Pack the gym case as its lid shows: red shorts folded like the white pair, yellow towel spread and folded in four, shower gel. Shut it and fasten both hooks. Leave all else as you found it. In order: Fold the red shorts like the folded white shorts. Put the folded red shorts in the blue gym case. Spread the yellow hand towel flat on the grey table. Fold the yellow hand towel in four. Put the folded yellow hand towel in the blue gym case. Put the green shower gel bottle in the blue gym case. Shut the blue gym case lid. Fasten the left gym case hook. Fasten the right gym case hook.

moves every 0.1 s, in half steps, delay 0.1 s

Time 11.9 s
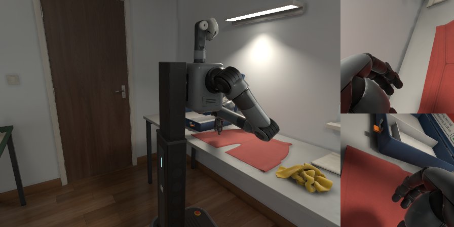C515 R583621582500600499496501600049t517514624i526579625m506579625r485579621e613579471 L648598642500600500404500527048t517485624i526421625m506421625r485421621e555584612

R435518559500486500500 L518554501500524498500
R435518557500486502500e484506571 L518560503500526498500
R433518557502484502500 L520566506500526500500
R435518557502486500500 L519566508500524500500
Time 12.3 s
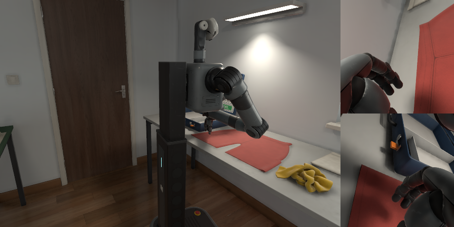C515 R568625595500600499485501599049t517514624i526579625m506579625r485579621e609582487 L651611642500600500411500545048t517485624i526421625m506421625r485421621e557582614

R433518557502486500500 L518566505500524498500
R433516557502486500500 L518566505500524498500
R439516553502486500500e474488566 L516560505500522500500
R463510533e490484543 L510536503500514500500
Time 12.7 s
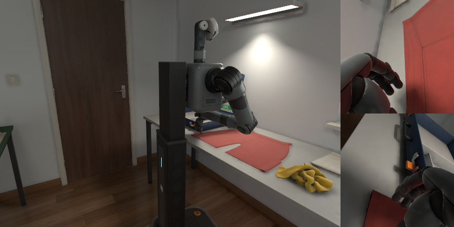C515 R554629608501600500474500597049t517514624i526579625m506579625r485579621e602583502 L655626644500600500421500561048t517485624i526421625m506421625r485421621e562578617

R489502509500498502500e499492514 L504512500
R500500498e502500500
hold
hold
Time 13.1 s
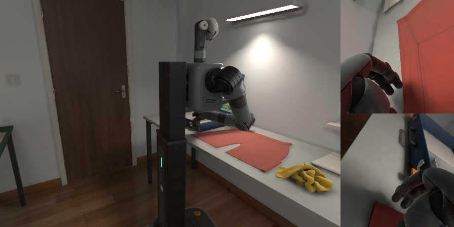C515 R551630610500600500472500596049t517514624i526579625m506579625r485579621e601581508 L656629644500600500423500564048t517485624i526421625m506421625r485421621e565575618

hold
R500502500 L500504500
R500506498 L500506498
R502510498e508494503 L498510498
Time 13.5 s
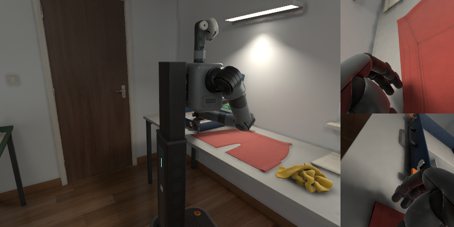C515 R551631610500600500472500596049t517514624i526579625m506579625r485579621e601581508 L656630644500600500423500564048t517485624i526421625m506421625r485421621e565575617

R502510498e512490505 L498510498
R502510500e510492503 L498512498
R500510500502498500500e508494503 L496512498
R500510498e506496500 L496510498
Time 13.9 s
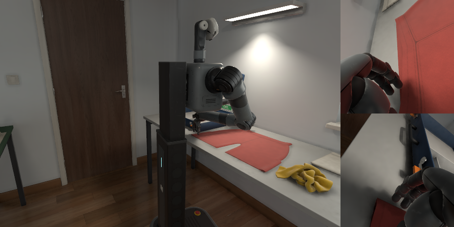C515 R551633610500600500472500596049t517514624i526579625m506579625r485579621e603579509 L656632644500600500423500564048t517485624i526421625m506421625r485421621e565576617

R502510498500500500500e502498500 L498508498
R500508498 L498510498
R500508500 L498512500500500498500
R500510500 L498510500
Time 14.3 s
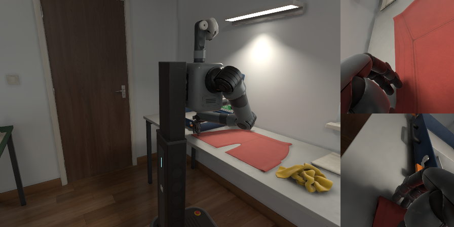C515 R551635610500600500472500596049t517514624i526579625m506579625r485579621e603579509 L655634643500600500423500564048t517485624i526421625m506421625r485421621e565576617

R500510500 L500510500
R500510500 L500512498
R500510500 L500510498
R500510500 L500510500
